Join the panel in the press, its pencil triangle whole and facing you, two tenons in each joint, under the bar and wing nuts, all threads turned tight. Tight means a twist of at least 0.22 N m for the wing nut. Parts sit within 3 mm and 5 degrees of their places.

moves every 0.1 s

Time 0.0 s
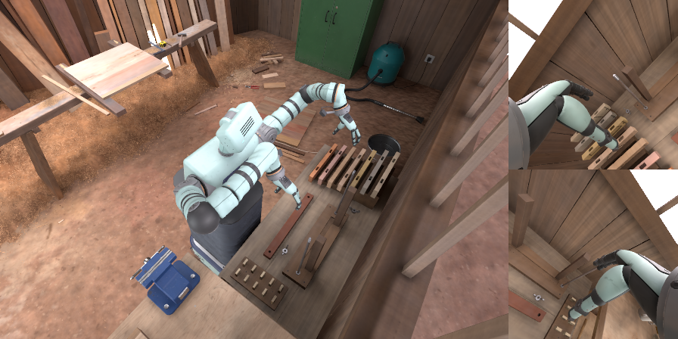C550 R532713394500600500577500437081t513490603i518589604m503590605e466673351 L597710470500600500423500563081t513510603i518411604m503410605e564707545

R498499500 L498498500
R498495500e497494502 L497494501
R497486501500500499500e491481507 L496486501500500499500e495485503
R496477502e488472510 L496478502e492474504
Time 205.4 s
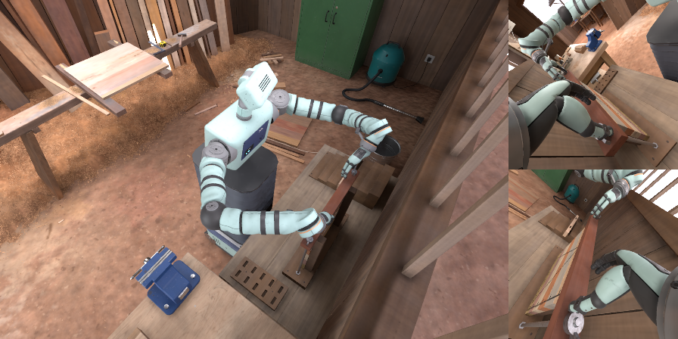C550 R561726373504600504579495561067t517497604i518577605m504577605e471693365 L601726439496600496571505570058t516494605i518424606m503423605e603715517

R513499485t498508501 L518500492t501505500
R505499481t496506500 L512499487t499505500
R497499480t493505500 L506498485t497504500
R488499484t493502500 L499498486t495503499
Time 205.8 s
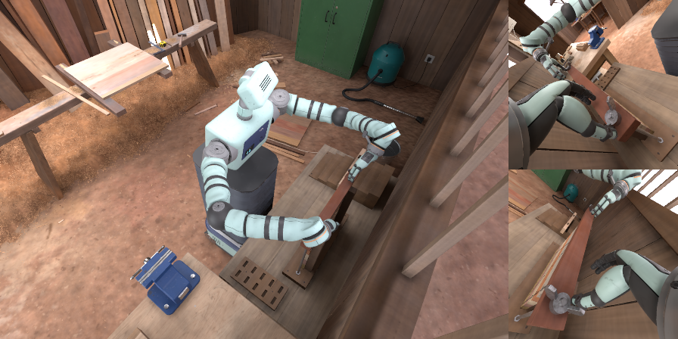C550 R563726365504600504579494561059t517506605i518577605m504577605e475694366 L606726433496600496571505570064t518500605i518424606m503423605e601713511

R482500488t492500500e489506497 L495498489t494501499
R479501495t493498499 L496498493t493498499
R479501502t495495499 Lt492496500
R482500507t498493499 Lt492495500
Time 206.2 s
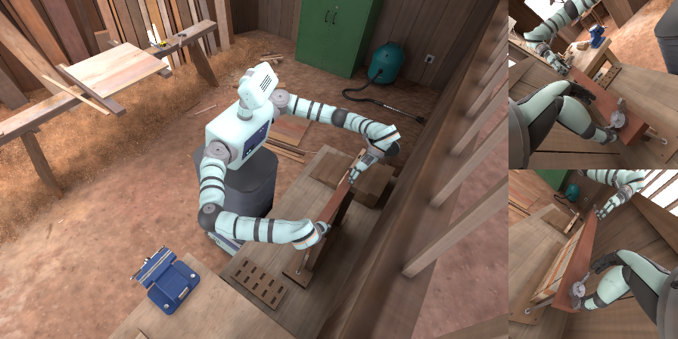C550 R555726364504600503579495561058t508507604i518577605m504577605e467695365 L606726431496600496571505570067t517503604i518424606m503423605e600713508

R487499512t501493500 L497498499t491494500
R493498514t503494500 Lt491493500
R498498514t505495500 Lt491492500
R499498509t508497500 Lt491491500
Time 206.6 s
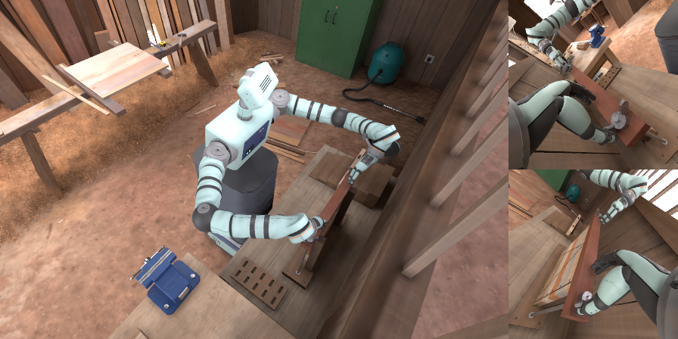C550 R553726369504600503579495561066t505499603i518577605m504577605e463695364 L605726431496600496571505570066t514502604i518424606m503423605e601713508

Rt510500501 L498498500t491491500
Rt511501501 Lt491490500
Rt513502501 Lt492490500
Rt513504501 Lt493489500
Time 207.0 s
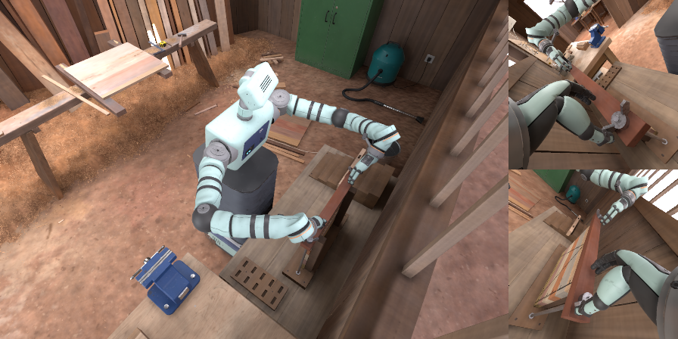C550 R553726369504600503579494562066t508498604i518577605m504577605e463695364 L605726431496600496571505570065t511501604i518424606m503423605e601713508

Rt513504501 Lt494489500
Rt513505501 Lt495488500
Rt512505501
Rt512506501 Lt496488500
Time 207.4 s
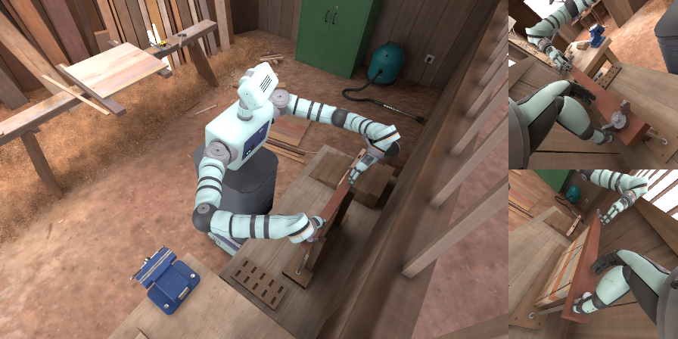C550 R553726369504600503579495562066t512498604i518577605m504577605e463695364 L605726431496600496571505570064t511500604i518424606m503423605e601713508

Rt506504501i500496500m500497500 Lt499494501i500503500m500504500
R499499504t502503501i500490501m500491500 Lt501497501i500508500m500509501
R500499504t501502500i500487500m500488499 L496498499t501498500i500511500m500512500
R501499504t502502501i500488500m500488500 L496498499t501499500i500511500m500512500
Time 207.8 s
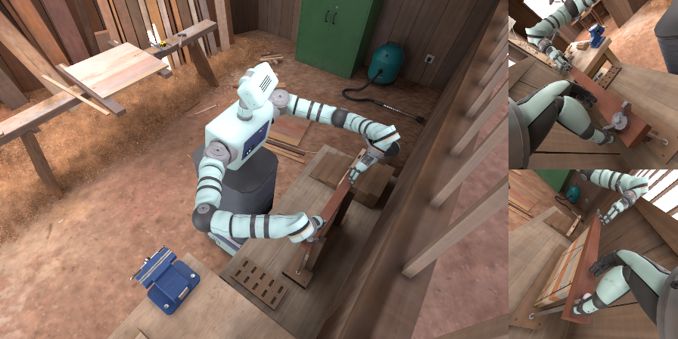C550 R553726369504600503579495562058t510497604i518567606m504568605e463695364 L605726430497600496571505570058t512502604i518432606m503433605e600713508

Rt502503501i500496500m500495500 L496498499i500504500m500501500
R501498503t503513502i500499500m500501500 Lt500487501i500502499m500499499
R501498503t503526501i499493499m500499499 L496498499t501474500i500508498m500502498
R501499504t504539497i499485496m500494498 Lt502461496i499516496m500508497
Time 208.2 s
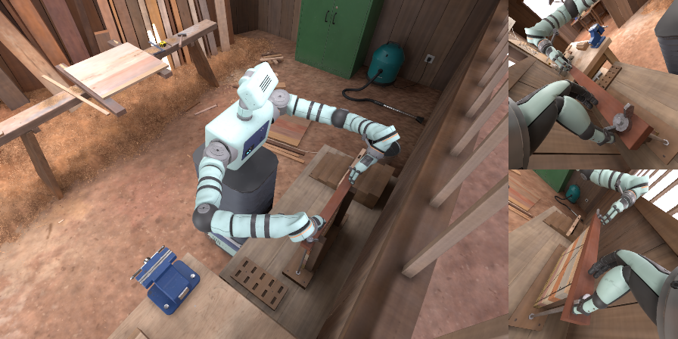C550 R553726370504600503579495561051t511499605i517561605m504565605e464695364 L605726430497600496571505570049t512499604i518439604m503436604e600712508

R502499504t504539496i499485496m500493498 L496498499t502461495i499515496m500508498
R503498505t504538493i500487496m500491498 L496498499t503463492i500514496m500510498
R504498505t503536491i500491497m500492498 L495498498t503465490i500511497m500511499
Rt503536490i500493498m500492499 Lt504465489i500509498m500510499
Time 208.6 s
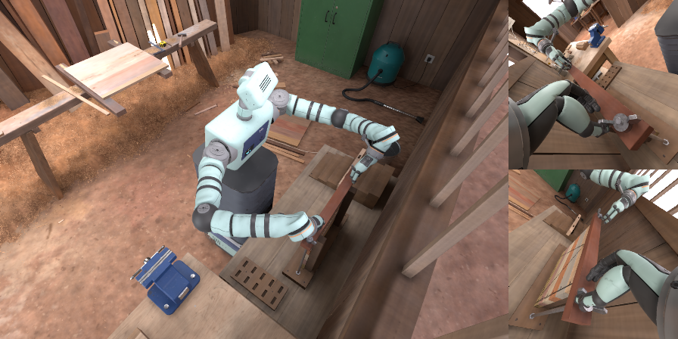C550 R553727370504600503579495561026t514511605i517545600m504554602e464695364 L605727430497600497571505570020t511485604i517457600m503448602e600713507

Lt504466489i500507498m501508499
R504497505t501530492i500499500m500498500 Lt503498501i501483506m500491503
Rt497507500i501517506m500508503 Lt503512504
Rt496505500 Lt501516505
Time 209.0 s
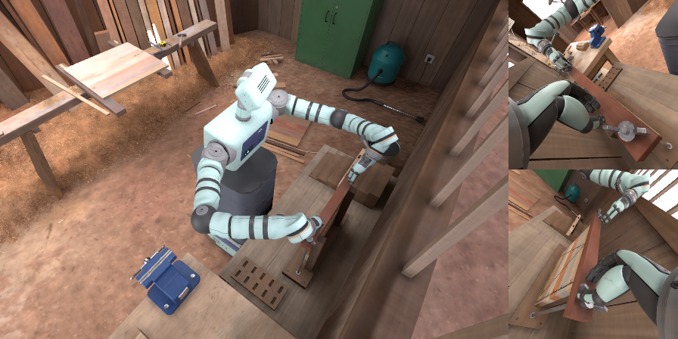C550 R553727369504600503579494561026t514514605i517550603m504555604e464695364 L602726428497600496572505570019t513475603i518444605m503443605e600713507

Rt497506500i501515504
Rt497511499 L504500505t500508501
Rt497515498i500502500 L505501506t499511502
Rt497517498 L506501507t499514502
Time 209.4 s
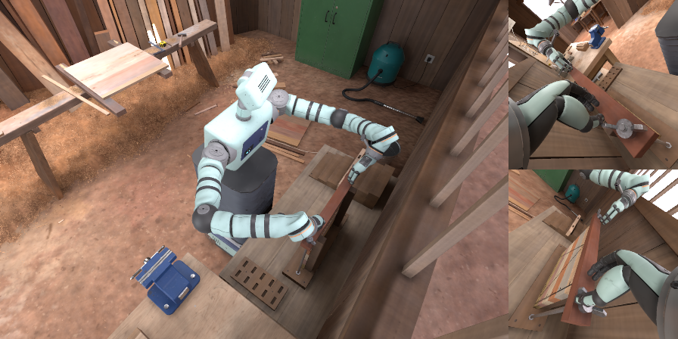C550 R553726370504600503579495561037t513510605i518560605m504559605e465695364 L603726429497600496572505570017t513470602i518441606m503441605e600712507

Rt497518497 L506502507t499517503
Rt497519497 L506502507t500520503
Rt497519497 Lt500523503
Rt497520496 Lt500525502
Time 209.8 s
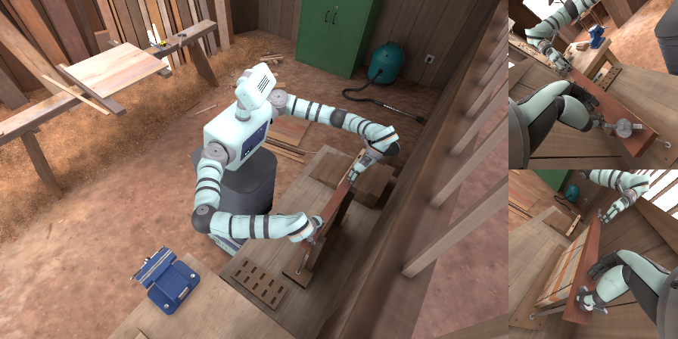C550 R553727369504600503579494561034t513513605i518560605m504559605e465695364 L603726429497600496572505570017t513470603i518441606m503441605e600713507

Rt497521496 Lt500527502
R505497505t497518496i500504500m500504500 L507502507t501529502
R503497504t497511497i500510500m500510500 L509501509t501537500i500494500m500494501
R501496502t496504499i500515500m500515500 L511500511t502545497i500488500m500488501
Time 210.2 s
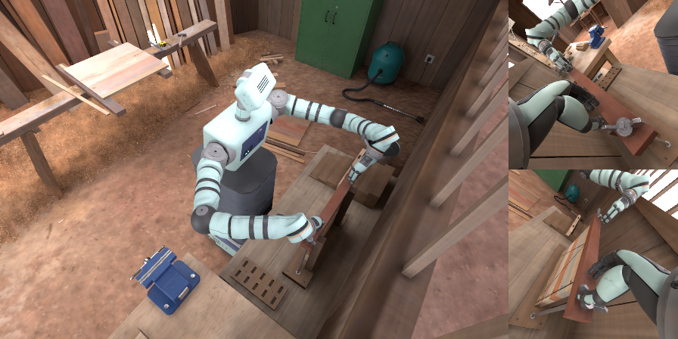C550 R552727369504600504579494561038t513515604i518566606m504565605e464695364 L604726429497600497572505570028t509479604i518438606m503438605e600712507

R500494502t496499499i500513500m500514500 L511498512t505552492i500483500m500484500
R499490501t496497500 L507494511t508539489
R497484500t497497500 L502483506t504521491
R495478499t498497500 L497475502t501490504m500497500
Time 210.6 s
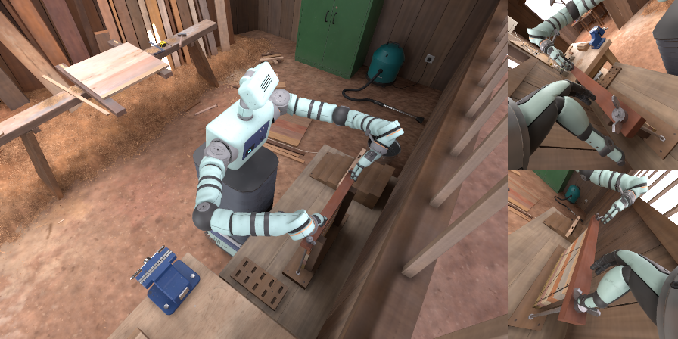C550 R553722370504600503579495561054t510510604i518576606m504577605e463694365 L608721433496600496571505570081t516525596i518424606m503424605e601710509

R493475498500501500500t501495500 L496474504500498500500t499478508
R492475497500503500500t503493500 L497478509500495500500t498477508
R488479497500509500500 L497484516500490500500t499484503
R483486496500514500500t502496500 L497489522500485500500
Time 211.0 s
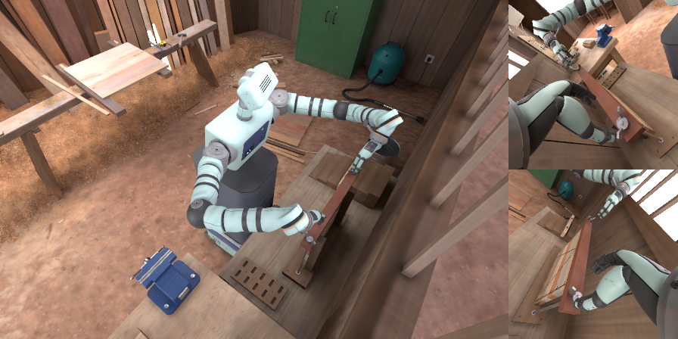C550 R548713367505600503585494553060t512504604i518576606m504577605e460690366 L606713437497600496563505578065t514500605i518423606m503423605e602705513

R479489495500516500500 L496492525500482500500t498496500
R477491494500516500500 L496493525500482500500
R476492493500516500500 L496493525500483501500
R477492492500517500500 L496494525500483501500
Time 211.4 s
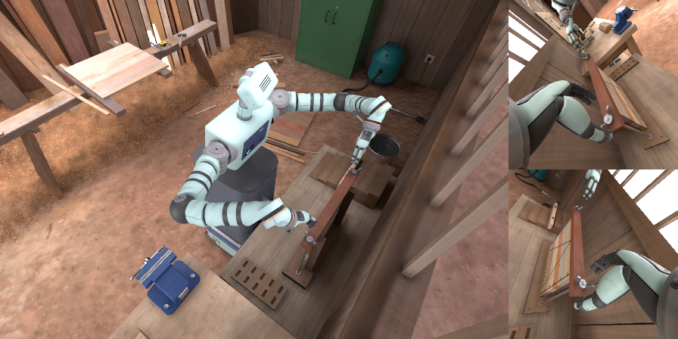C550 R538710364506600502595494530061t512502604i518576606m504577605e447687368 L605711448498600495539505592062t513498604i518423606m503423605e605706529

R478493492500516500500 L496494525500483500500
R481493494500513501500 L496494524500483500500
R488495497500508501500 L495495523500484501500
L496495521500486501500
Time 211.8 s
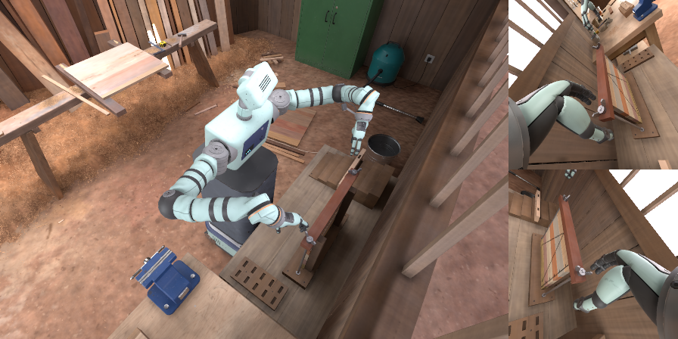C550 R531708361505600501599495514061t512502604i518576606m504577605e438686370 L603709458500600495515505599062t513498604i518423606m503423605e604704543

L498496513500491500500
hold
hold
L499499501
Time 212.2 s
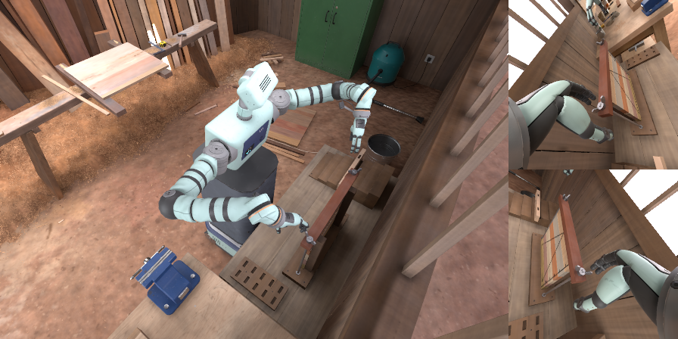C550 R532708361505600501599495514061t512502604i518576606m504577605e438686370 L603708459500600495510505599062t513498604i518423606m503423605e603702547

L499499501500499500500
L500499499500493500500
L502500497500486500500
L502501495499482500500
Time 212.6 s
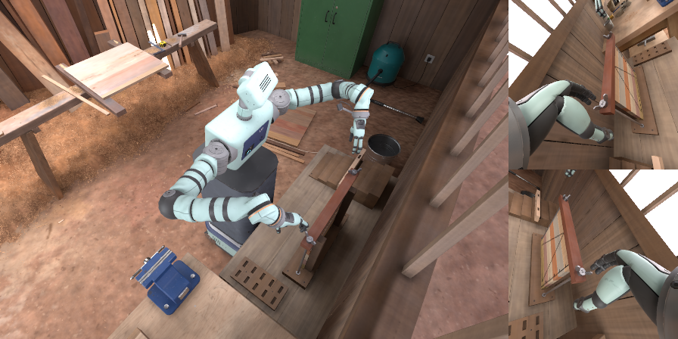C550 R531708361505600501599495514061t512502604i518576606m504577605e438686370 L604709458500600495495505600062t513498604i518423606m503423605e603701548

L502502495499482500500
L502502495500482500500
L502501495500482500500
L502501495500482500500
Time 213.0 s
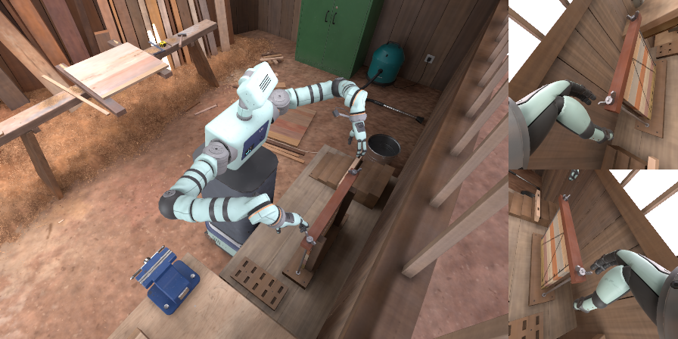C550 R532708361505600501599495514061t512502604i518576606m504577605e438686370 L605710456502600495468505595062t513498604i518423606m503423605e603698547

L502501495500482499500
L502501495499482499500
L502502495499483500500
L502502495500483500500
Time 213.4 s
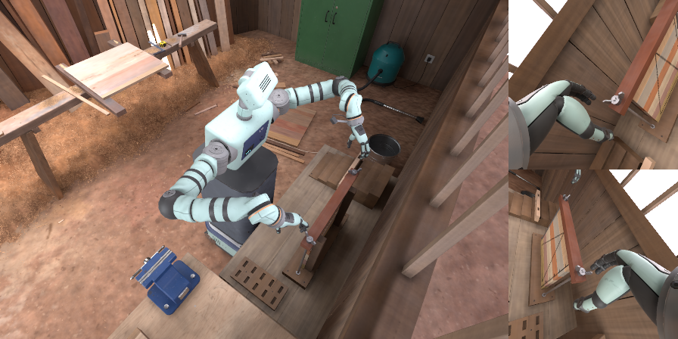C550 R531708361505600501599495514061t512502604i518576606m504577605e438686370 L606712453503600496444505582062t513498604i518423606m503423605e602694544

L502501496500482500500
L502501495500482500500
L502501495500482500500e500493484
L502501495500482500500e500494483
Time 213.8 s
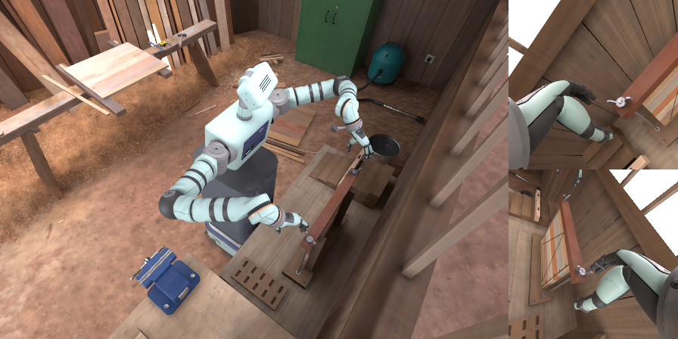C550 R531708361505600501599495514061t512502604i518576606m504577605e438686370 L607713450504600497423505564062t513498604i518423606m503423605e602690538

L502501495500482499500
L502501495500482499500
L502501496499482500500
L502502496499482500500
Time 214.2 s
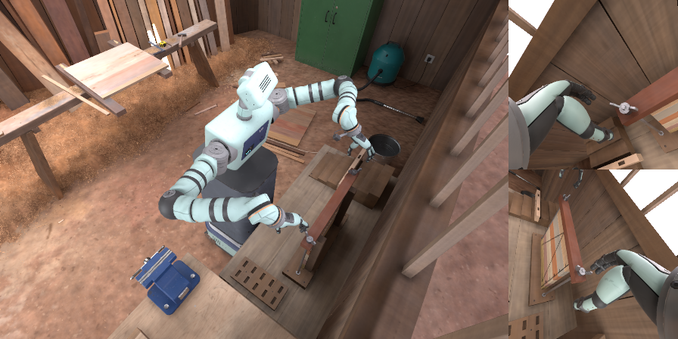C550 R531708361505600501599495514061t512502604i518576606m504577605e438686370 L609714448505600498408505540062t513498604i518423606m503423605e601686531

L503502495500482500500
L502501495500483500500
L502501495500483499500
L502501496500482499500
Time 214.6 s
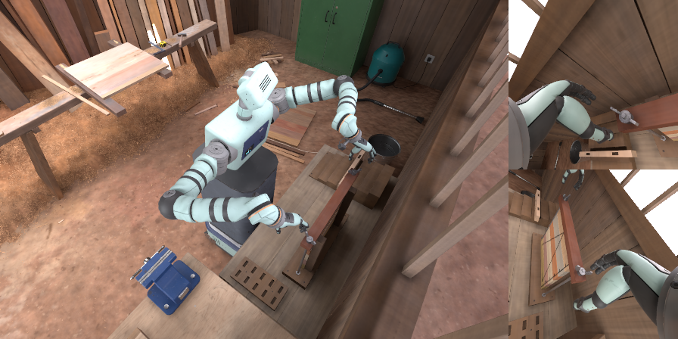C550 R531708361505600501599495514061t512502604i518576606m504577605e438686370 L610715445505600500401505514062t513498604i518423606m503423605e598680523

L502501496500482500500
L502501495499482500500
L503501495499482500500
L503502496500483500500
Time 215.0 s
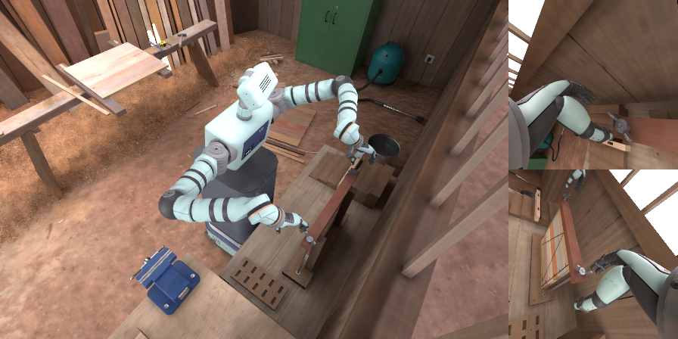C550 R531708361505600501599495514061t512502604i518576606m504577605e438686370 L611717442505600501401505486062t513498604i518423606m503423605e594675515

L502502496500483500500
L502502495500482500500
L502501496500484499500e487493478
L501499498500490499500e490494486
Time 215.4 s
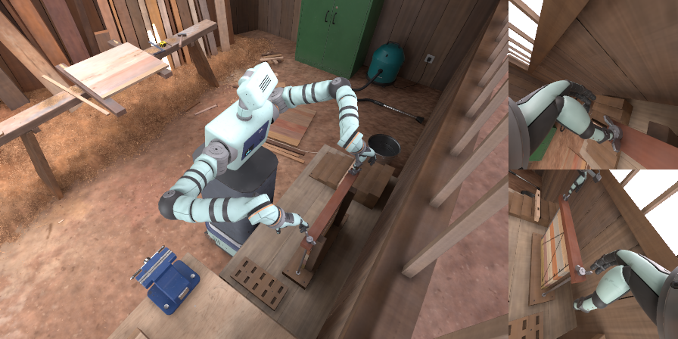C550 R531708361505600501599495514061t512502604i518576606m504577605e438686370 L613718440505600503408506462062t513498604i518423606m503423605e588671506

hold
hold
hold
hold
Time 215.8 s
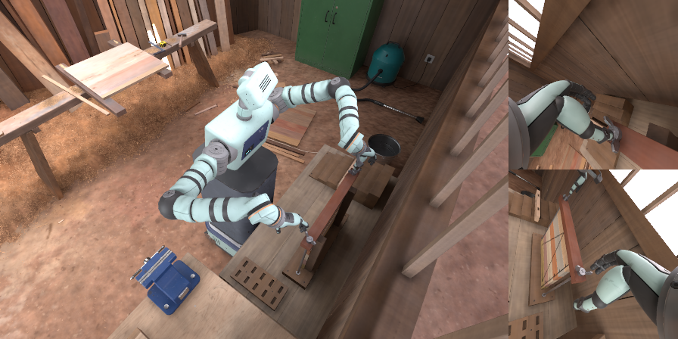C550 R531708361505600501599495514061t512502604i518576606m504577605e438686370 L613718440505600502408506461062t513498604i518423606m503423605e587670505

hold
L499499501
L497499500
L496498499
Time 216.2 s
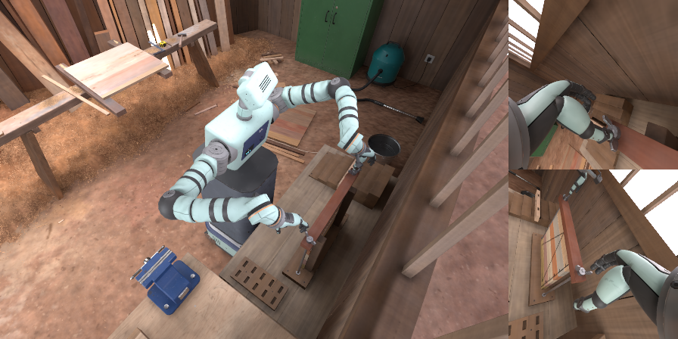C550 R531708361505600501599495514061t512502604i518576606m504577605e438686370 L612718439505600503408506461062t513498604i518423606m503423605e587670504

L497497499
hold
hold
L499509502e500502498
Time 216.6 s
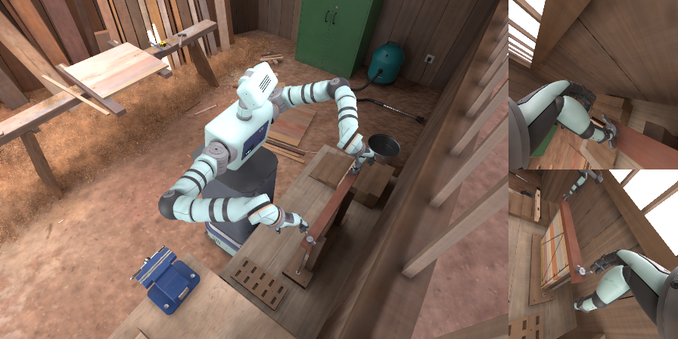C550 R531708361505600501599495514061t512502604i518576606m504577605e438686370 L612718439505600503408506461062t513498604i518423606m503423605e587670503

L499518502e500503497
L500519501e502506497
L500515501
L498509504
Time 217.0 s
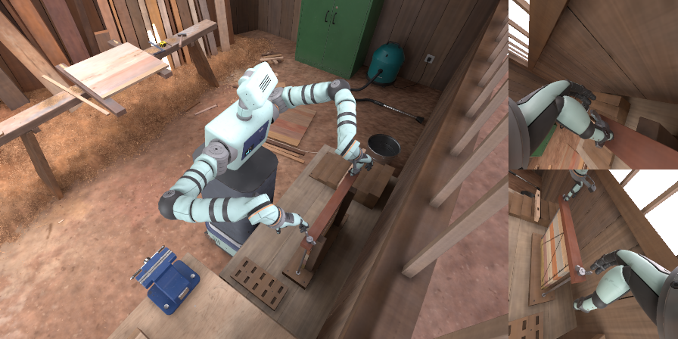C550 R531708361505600501599495514061t512502604i518576606m504577605e438686370 L611726439505600503408506461062t513498604i518423606m503423605e587671503

L496503507
L496498508
L496498508
L497499509
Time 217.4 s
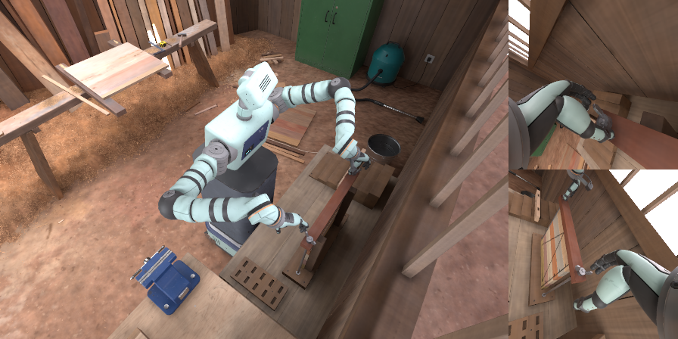C550 R531708361505600501599495514061t512502604i518576606m504577605e438686370 L610727441505600502408506461062t515498605i518423606m503423605e588670505

L498499509
L499498510
L501498511t495500500
L502499511t493500500
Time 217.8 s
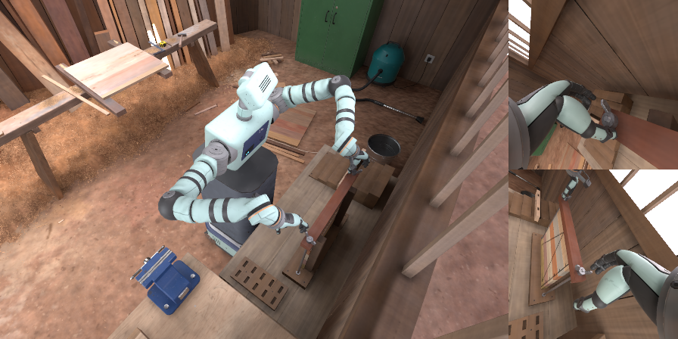C550 R531708361505600501599495514061t512502604i518576606m504577605e438686370 L610727444505600502408506461064t518500604i518423606m503423605e588669508

L503499510t492498500
Lt490497500
Lt489495500
Lt489493500
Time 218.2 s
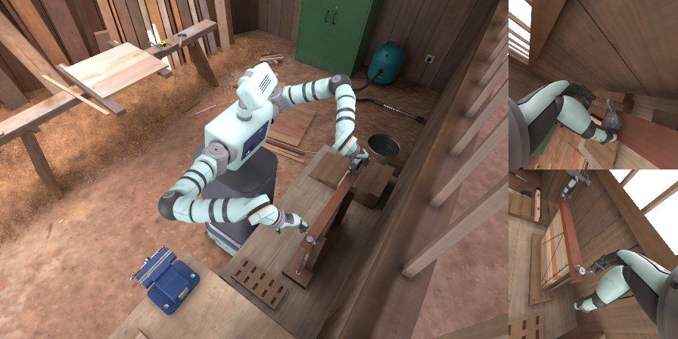C550 R531708361505600501599495514061t512502604i518576606m504577605e438686370 L611727445505600502408505460067t517503604i518423606m503423605e589669509

Lt488492500
Lt488491500
Lt488491500
Lt487490500
